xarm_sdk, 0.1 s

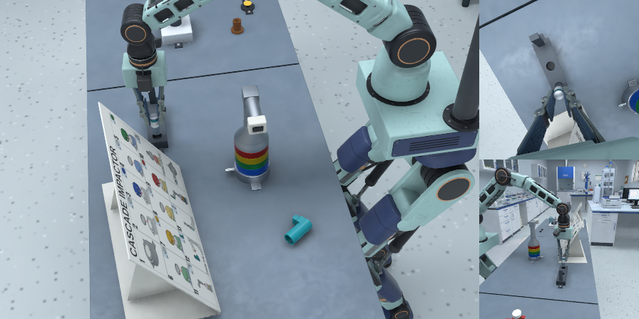R 621 -56 896, 0 -1 -100, -99 11 0, 20. Base. Camera 552 1170 2068, -7 -66 -74, -99 15 -3
arm.set_servo_cartesian([620.8, -56.4, 896.1, 180.0, -0.6, -96.0])
arm.set_gripper_position(126)
base.move(0.0, 0.0, 0.0)

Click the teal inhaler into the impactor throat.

arm.set_servo_cartesian([620.4, -55.5, 888.1, 180.0, -0.6, -96.0])
arm.set_gripper_position(0)
base.move(-0.2, 0.2, 0.0)
